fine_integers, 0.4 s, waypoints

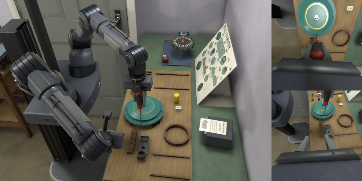R 389 -419 212, 1 71 -71, 100 -2 0, 50. L 455 -202 203, 0 0 -100, 100 -9 0, 33. Base. Camera 605 -986 958, -15 74 -66, 99 15 -6
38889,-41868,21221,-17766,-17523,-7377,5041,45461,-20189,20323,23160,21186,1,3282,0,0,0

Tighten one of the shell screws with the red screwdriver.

38910,-41873,21227,-17763,-17510,-7365,5041,45219,-20174,19938,29309,11246,24,0,-1,-20,1
